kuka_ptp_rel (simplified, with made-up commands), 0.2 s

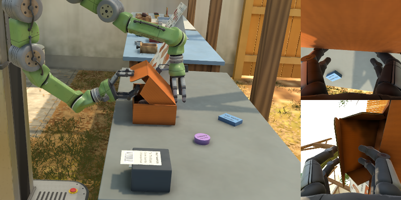R joints -44 -12 1 61 15 89 121, 442 -73 944, 92 1 39, 39 0 -92, 50, tips 19 -39 146, 18 27 147, -18 27 147, -18 -37 146. L joints -19 37 18 25 28 -85 -47, 636 -10 868, 12 -10 -99, 0 99 -10, 109, tips 18 62 146, 18 -63 147, -18 -63 146, -18 63 147. Torso joints 820. Base. Camera 434 -1422 1384, 5 93 -36, 100 -3 6

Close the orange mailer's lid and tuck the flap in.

R: PTP_REL {A1 0.10, A2 0.04, A3 0.01, A4 -0.04, A5 -0.01, A6 -0.10, A7 0.10}
R: GRIP(63.1)
R: SET_thumb({thumb_x 0.0, thumb_y 9.0, thumb_z 1.3})
R: SET_index({index_x 0.0, index_y 2.3, index_z 0.3})
R: SET_middle({middle_x 0.0, middle_y 1.8, middle_z 0.4})
R: SET_ring({ring_x 0.0, ring_y -2.1, ring_z 0.3})
L: PTP_REL {A1 0.01, A2 0.29, A3 -0.27, A4 -0.17, A5 -0.05, A6 0.15, A7 -0.08}
L: GRIP(108.0)
